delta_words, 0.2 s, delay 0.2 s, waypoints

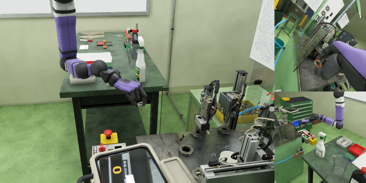R 15 507 876, 39 90 -17, 83 -43 -37, 24, tips 15 28 122, 24 67 123, 7 67 123, -8 29 64, -17 31 56. Base. Camera 668, 0 46 89, 100 -1 0

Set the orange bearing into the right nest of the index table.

R down 1 near 1 tipaway 0 close 15t501510497i499494499m500497499r500499499l501500503 B507549429
